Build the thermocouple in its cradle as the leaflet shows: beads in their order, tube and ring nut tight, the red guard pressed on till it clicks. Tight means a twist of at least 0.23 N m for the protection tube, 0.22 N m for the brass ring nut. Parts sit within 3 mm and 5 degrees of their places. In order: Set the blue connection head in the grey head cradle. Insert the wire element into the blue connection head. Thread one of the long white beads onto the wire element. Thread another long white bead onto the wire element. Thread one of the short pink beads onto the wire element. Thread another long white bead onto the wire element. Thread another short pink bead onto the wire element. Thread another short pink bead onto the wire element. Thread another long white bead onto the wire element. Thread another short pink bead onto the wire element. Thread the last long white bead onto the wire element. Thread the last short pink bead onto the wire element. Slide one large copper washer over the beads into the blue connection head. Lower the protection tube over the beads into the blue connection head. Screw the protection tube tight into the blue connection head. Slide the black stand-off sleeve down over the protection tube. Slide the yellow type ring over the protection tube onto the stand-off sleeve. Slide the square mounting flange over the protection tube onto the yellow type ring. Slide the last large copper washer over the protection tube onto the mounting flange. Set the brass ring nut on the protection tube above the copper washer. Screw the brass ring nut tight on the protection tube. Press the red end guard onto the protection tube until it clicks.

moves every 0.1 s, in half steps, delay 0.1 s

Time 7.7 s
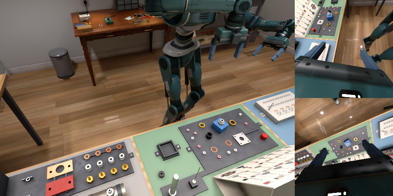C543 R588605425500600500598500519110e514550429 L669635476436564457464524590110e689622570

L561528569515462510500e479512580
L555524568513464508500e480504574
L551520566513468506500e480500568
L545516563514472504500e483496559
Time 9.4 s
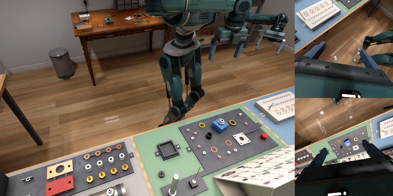C543 R588605425500600500598500519110e514550428 L695645510459571442418500558110e680621605

B502491496
B503488495
B504485493
B504483491
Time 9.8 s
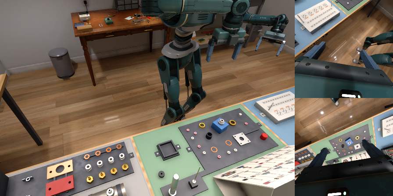C543 R584605421500600500598500518110e510550426 L692645505459571443419500559110e679621601

B504480490
B505477489
B506475488
B507473487
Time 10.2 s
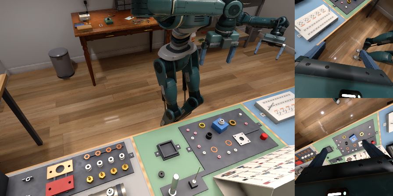C543 R575605414500600500599500514110e502550421 L685645494457571444421500561110e675621591

B507470486
B507468485
B508466484
B508465483
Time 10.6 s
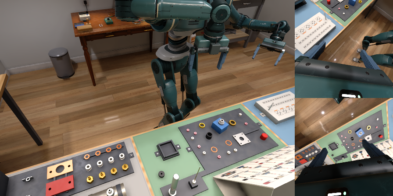C543 R561605403500600500599500510110e489550414 L674645478454571446424500565110e669621576

B508464482
B508462482
B509461482
B509461481
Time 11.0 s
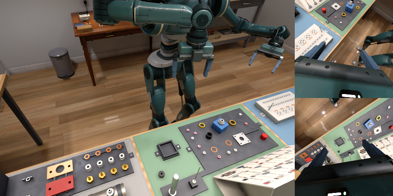C543 R543605391500600500600500505110e472550406 L661645460452571449427500569110e661621558

B509461481
B509460481
B509461481
B509461481
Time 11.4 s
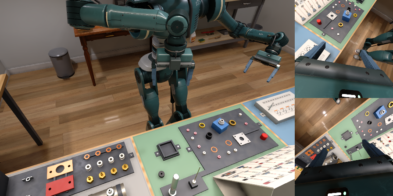C543 R524605379500600500600500499110e454550398 L645645441449571452431500573110e651621539

L500500500 B509461482
B509462482
B508463482
B508465483
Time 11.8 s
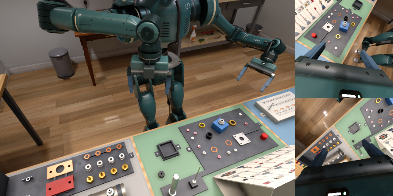C543 R504606368500600500600500493110e435550391 L629645423446571455436500576110e640621521

B508466484
B508468484
B507470485
B506472487
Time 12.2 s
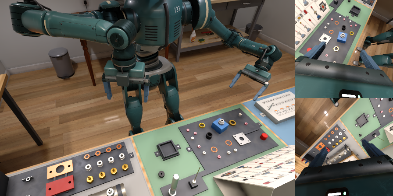C543 R487606359500600500599500488110e419550386 L614645408444571457439500580110e630621505

B506474488
B506476489
B505479490
B504482491
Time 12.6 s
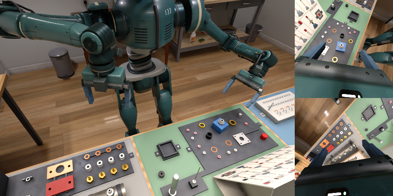C543 R474606354500600500599500485110e406550382 L602645398443571459442500582110e621621494

B503485492
B503488494
B502491496
B502494497
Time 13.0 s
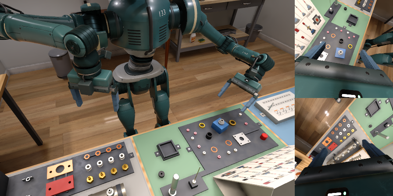C543 R466606351500600500599500483110e398550381 L596645392442571461444500583110e616621487

B501497498
hold
hold
hold
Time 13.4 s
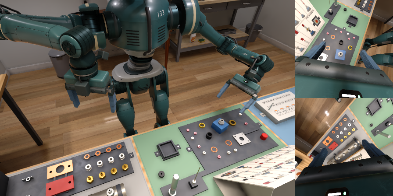C543 R465606350500600500598500482110e396550380 L594645391441571461444500583110e615621485

hold
L500504500
L500522500
L498544498
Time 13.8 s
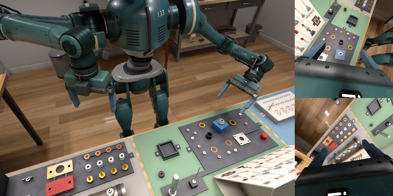C543 R465605350500600500598500482110e396550380 L594646391441571461444500583110e615621485

L496574496
L496596496500498500500
L498594498
L498574498500498500488
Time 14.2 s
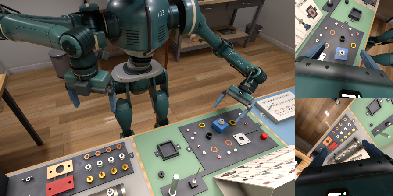C543 R465606350500600500598500482110e396550380 L594663390441571460444500583110e611626485

L498548498
L500526500
L500512500
L500506500
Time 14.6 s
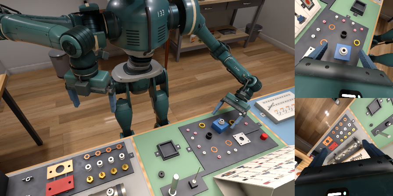C543 R465605350500600500598500482110e396550380 L593672390442571460444500583098e608629485

hold
hold
hold
L496510500500500500467
L494522497
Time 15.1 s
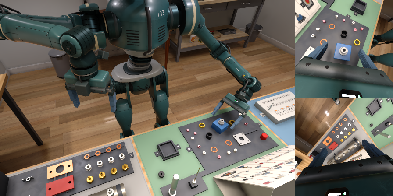C543 R465605350500600500598500482110e396550380 L593673390442571460444500583098e608630485

L496528498
L500528500e487514494
L498522500
L500512500
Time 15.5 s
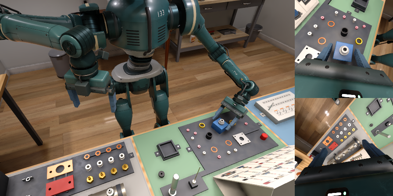C543 R465605350500600500598500482110e396550380 L592679390441571460444500583065e606632484

L500504500
L500504500
hold
hold
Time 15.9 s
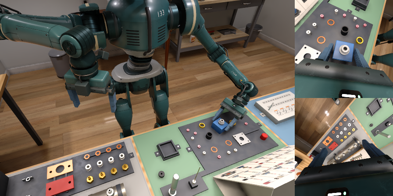C543 R465605350500600500598500482110e396550380 L592680390442571460444500583065e605633484

L500498500500500500482
hold
L500500500
hold
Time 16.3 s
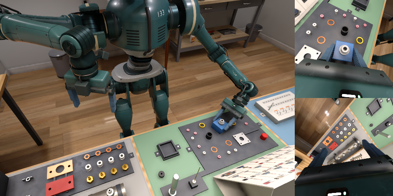C543 R465605350500600500598500482110e396550380 L592680390442571460444500583056e605632484

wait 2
L500482500
L496464500500502500500
L477448489500504500500
L454446477500506500500
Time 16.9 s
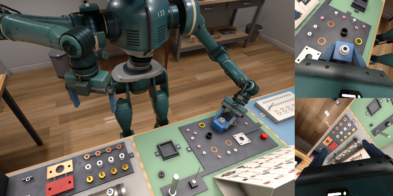C543 R465606350500600500598500482110e396550380 L592676390441571461444500583055e606631484

L429466466500510500500
L414492460500512502500
L410504458500512502500e472530449
L410506456498512500500e466530446
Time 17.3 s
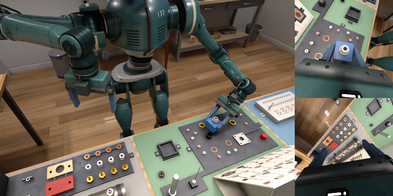C543 R465605350500600500598500482110e396550380 L578669383439571465450499586055e605633477

L408506456498512500500
L408506458500512500500
L410506458500512500500
L416506460500512500500
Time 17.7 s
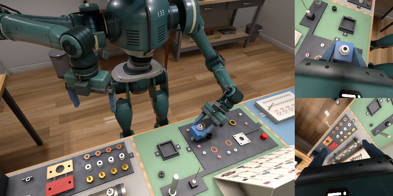C543 R465605350500600500598500482110e396550380 L558671374436571470458500591055e598638465

L431504468500508500500
L450502476500506500500
L472500485
L485500492500502502500
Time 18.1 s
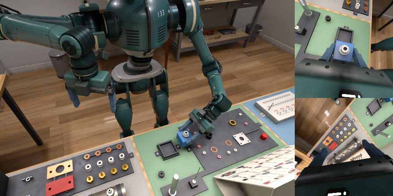C543 R465606350500600500598500482110e396550380 L543672367434571475465500593055e592640454

L492500497
hold
hold
L500498500
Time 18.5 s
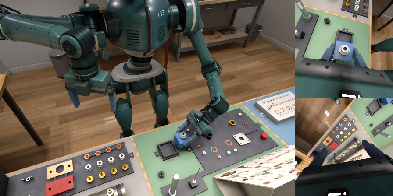C543 R465606350500600500598500482110e396550380 L540672366434571476465500594055e590641453

Le494504499
hold
hold
hold
L486500496
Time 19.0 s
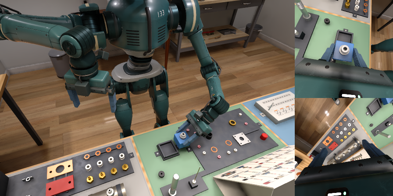C543 R465606350500600500598500482110e396550380 L540672366433571476465500594055e590641453

L471500491
L452502483500502500500
L442502477
L448502482
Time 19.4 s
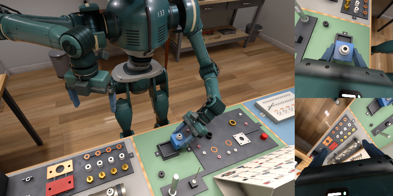C543 R465605350500600500598500482110e396550380 L534672364433571476466500594055e587642450

L463500488
L479500494
L488500497
L494500497
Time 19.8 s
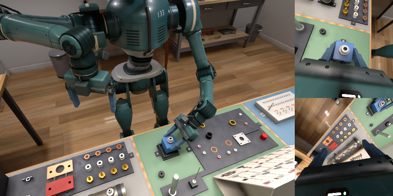C543 R465605350500600500598500482110e396550380 L526673361433571476466500594055e582642446

hold
L500498500
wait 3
L500500500
L500506500
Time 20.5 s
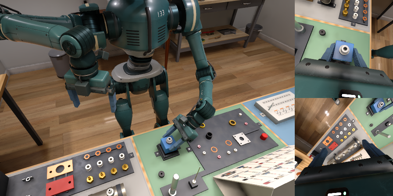C543 R465606350500600500598500482110e396550380 L525673360433571476466500594055e582642446

L498508500
L498508502
L500508502
L502508500
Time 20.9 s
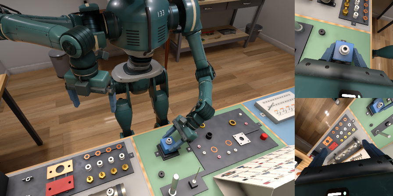C543 R465606350500600500598500482110e396550380 L525675360433571476466500594055e581643446

L502508500
L500510502
L500510502
L500510502500500500500
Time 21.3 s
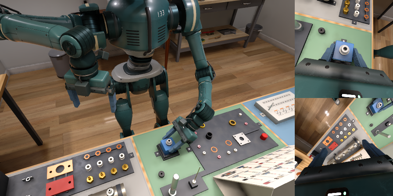C543 R465606350500600500598500482110e396550380 L525677360433571476466500594055e581643446

L500508502
L500504500
L500502500502500500514
Le492502499
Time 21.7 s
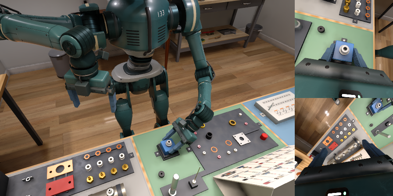C543 R465606350500600500598500482110e396550380 L525678360433571475466500594055e581643447

hold
hold
hold
hold
L502478502
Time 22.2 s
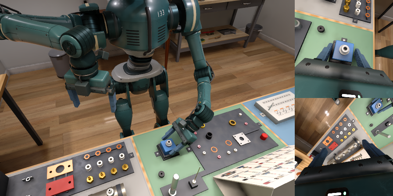C543 R465606350500600500598500482110e396550380 L525679360433571476465499594069e580643447

L506456501
L520442486
L536440466
L551464441
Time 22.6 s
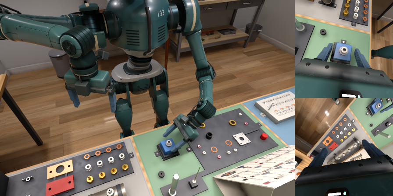C543 R465605350500600500598500482110e396550380 L527671359434571476465500594069e582642445

L559492426500500500500
L550506431498490500500
L536508446498478500460e490494481
L523508460500468500500
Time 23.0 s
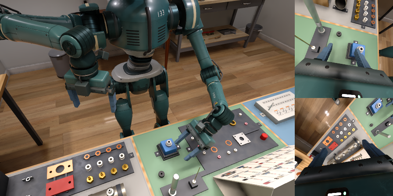C543 R465606350500600500598500482110e396550380 L538667346434571474463500593069e584635434

L518508468500464500500
L515508470500462500500
L513508471498462500500
L513510471498462500500
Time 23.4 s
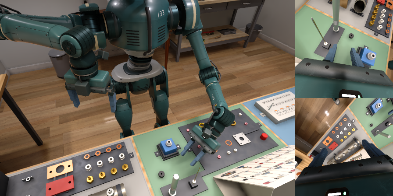C543 R465605350500600500598500482110e396550380 L542669338443571459441499581038e582637435

L515510472500462500500
L513510471500462500500
L513510471500462500500e472512503
L515510472500462500500e468512498
